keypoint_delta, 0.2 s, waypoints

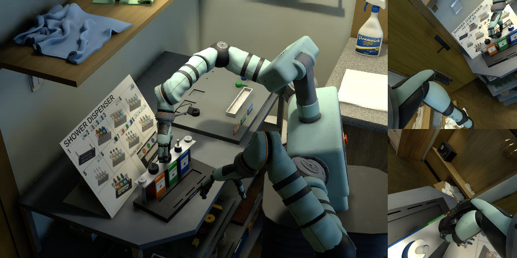R -116 1198 1402, 0 100 0, -23 0 -97, 30, tips 13 18 105, 20 61 105, 5 60 105. L 55 1015 1031, 0 100 0, 99 0 -15, 81, tips 13 10 103, 18 -89 104, 3 -90 105. Base. Camera 1329, -1 61 79, 100 2 0

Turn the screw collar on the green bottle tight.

R500500500500501481502501518t501517495i499493498m500493497 L500500499 B500500500
